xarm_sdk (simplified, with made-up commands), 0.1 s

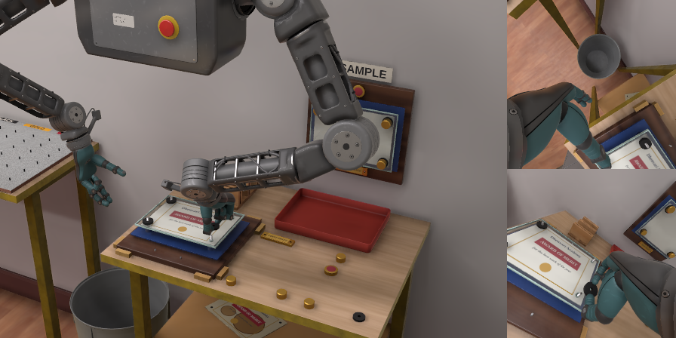R 33 -94 89, 0 0 -100, 100 -1 0, 12, tips 18 28 107, 18 64 108, 6 45 63, -10 43 56. L 89 241 94, 0 -87 -50, 0 -50 87, 96, tips 15 12 123, 24 -106 124, 6 -106 125, -10 -41 66. Base. Camera -1231 -764 1025, 80 36 -47, 42 -91 1
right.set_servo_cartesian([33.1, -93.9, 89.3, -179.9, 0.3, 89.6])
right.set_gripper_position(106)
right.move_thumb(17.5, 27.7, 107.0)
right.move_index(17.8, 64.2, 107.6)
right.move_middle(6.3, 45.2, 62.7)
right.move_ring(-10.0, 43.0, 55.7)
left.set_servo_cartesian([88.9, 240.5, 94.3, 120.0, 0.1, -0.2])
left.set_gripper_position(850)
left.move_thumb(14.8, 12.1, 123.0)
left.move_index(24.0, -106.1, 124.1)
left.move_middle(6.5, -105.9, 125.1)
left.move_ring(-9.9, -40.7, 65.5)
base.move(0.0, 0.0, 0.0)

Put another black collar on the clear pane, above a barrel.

right.set_servo_cartesian([32.5, -91.6, 84.3, -179.5, -0.3, 89.6])
right.set_gripper_position(0)
right.move_thumb(18.1, 31.7, 104.7)
right.move_index(18.8, 58.2, 105.5)
right.move_middle(6.4, 44.3, 63.2)
right.move_ring(-9.9, 43.1, 55.6)
left.move_index(24.0, -106.3, 124.6)
left.move_middle(6.4, -106.0, 124.7)
left.move_ring(-9.9, -40.5, 65.0)
base.move(0.0, 0.1, 0.0)
